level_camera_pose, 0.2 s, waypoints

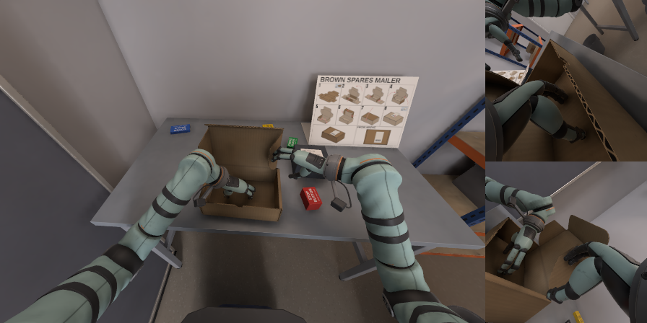R 116 350 315, -45 80 40, -70 -59 40, 61, tips 13 3 104, 18 76 105, 4 77 105. L -17 476 298, 1 98 18, -100 1 -3, 61, tips 12 -2 104, 18 -77 105, 3 -76 105. Base. Head 2 35. Camera 491, 0 72 70, 100 1 0
R529588329455580540430441540061t500500500i500500500m500500500 L496619324501598518400501497061t500500500i500500500m500500500 B500500500 E500500

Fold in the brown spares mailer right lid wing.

R538589326450584523425445537061i501499500 L496621325502598517400502496046t509494501i500503501m500499500
